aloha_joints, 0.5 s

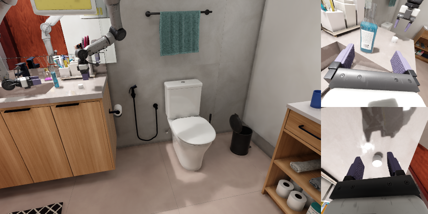R joints 46 11 -119 101 -144 71 -154, 202 7 1014, 0 0 -100, -100 8 0, 60. L joints 31 49 -125 59 -135 -83 1, 253 348 1019, 38 -92 -5, -92 -38 0, 94. Torso joints 731. Base. Camera -1233 -166 1385, 87 -25 -44, -29 -96 -3
[0.549, 0.854, -2.182, 1.024, -2.363, -1.447, 0.010, 1.00, 0.795, 0.194, -2.079, 1.764, -2.512, 1.238, -2.684, 0.64, 0.731, 0.000, 0.000, 0.000]

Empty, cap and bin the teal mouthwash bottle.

[0.549, 0.854, -2.182, 1.025, -2.362, -1.445, 0.009, 1.00, 0.796, 0.195, -2.079, 1.764, -2.512, 1.238, -2.684, 0.64, 0.731, 0.003, 0.028, -0.099]
